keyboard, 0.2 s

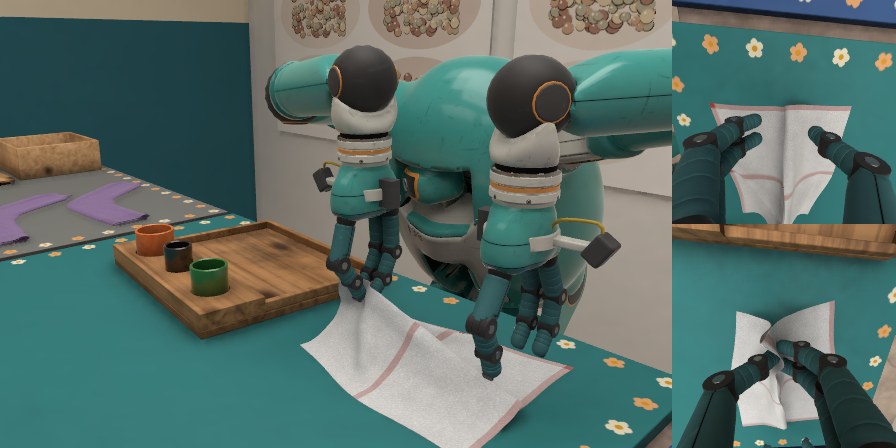R 35 270 661, 3 100 1, 72 -3 69, 0, tips 0 -13 144, 12 0 145, -12 -1 146. L 167 278 519, 2 100 1, -72 2 -69, 50, tips 0 35 145, 12 -32 147, -12 -32 147. Base. Camera 341, 0 28 96, 100 0 0

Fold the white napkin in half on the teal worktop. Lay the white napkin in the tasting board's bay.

L> a4 f7 w5 z3
